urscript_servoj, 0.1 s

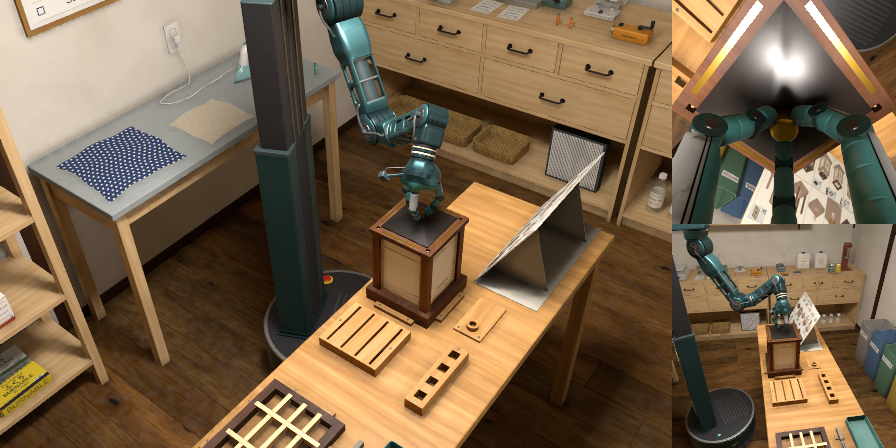R joints 44 26 103 -33 -101 -139, 360 -350 287, -1 0 -100, 16 99 0, 18, tips 0 -16 151, 14 8 152, -17 10 151. Torso joints 841. Base. Camera 569 -1746 1407, -23 74 -63, 97 25 -5
servoj([0.7625, 0.4461, 1.7947, -0.5744, -1.7678, -2.4313])
rq_move(224)
set_thumb([0.000, -0.016, 0.151])
set_index([0.014, 0.008, 0.152])
set_middle([-0.017, 0.010, 0.151])
set_torso([0.841])
set_base([0.000, 0.000, 0.0000])

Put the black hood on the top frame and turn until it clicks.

servoj([0.7635, 0.4398, 1.7892, -0.5723, -1.7570, -2.4246])
rq_move(249)
set_thumb([0.000, 0.007, 0.138])
set_index([-0.016, -0.009, 0.130])
set_middle([0.012, -0.007, 0.131])
set_base([0.000, 0.000, 0.0004])
